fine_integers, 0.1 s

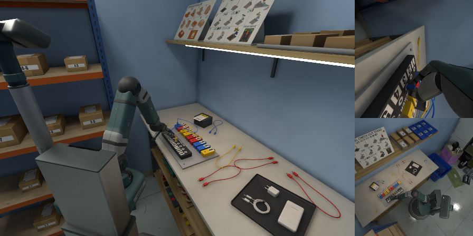R 603 -87 60, 39 -55 -74, 83 56 1, 0, tips 11 39 123, 15 61 125, 7 45 62. Base. Camera -438 -438 742, 86 25 -45, 26 -96 -3
60326,-8735,5953,11471,21606,-4301,0,1070,3931,12277,1544,6063,12539,681,4500,6237,0,0,0

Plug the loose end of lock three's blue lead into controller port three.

60129,-8840,5482,11486,21729,-4391,40,1646,5724,11557,1977,3917,11644,677,4504,6317,0,-1,-1
